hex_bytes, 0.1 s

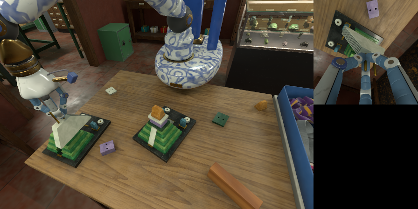R -321 315 314, 0 100 0, -37 0 -93, 0, tips 0 -7 147, 6 4 146, -8 4 146. Base. Camera 1318, -5 69 72, 100 7 0

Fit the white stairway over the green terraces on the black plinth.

7547F5807800800800FFF800800800800800800800800800800800800
